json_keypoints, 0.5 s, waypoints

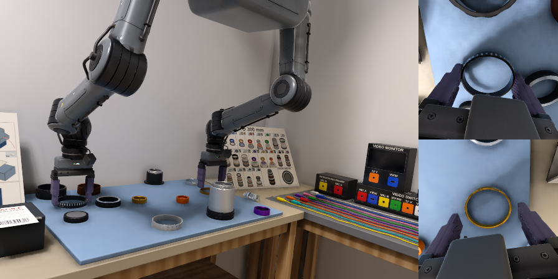R 280 -209 48, 0 0 -100, -2 -100 0, 94. L 329 297 35, 0 0 -100, -9 -100 0, 82. Base. Camera -604 655 334, 73 -68 -10, -68 -73 9
{"right": {"points": [280.2, -208.9, 167.5, 281.4, -152.3, 47.4, 279.4, -266.2, 47.7]}, "left": {"points": [329.2, 297.1, 155.5, 324.4, 246.2, 35.6, 333.3, 347.4, 35.4]}, "base": [0.0, 0.0, 0.000]}

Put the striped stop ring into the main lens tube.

{"right": {"points": [280.4, -208.4, 167.5, 281.6, -151.8, 47.3, 279.6, -265.7, 47.6]}, "left": {"points": [289.0, 242.6, 227.2, 294.5, 198.8, 107.1, 283.4, 286.7, 107.3]}, "base": [0.0, 0.1, 0.000]}
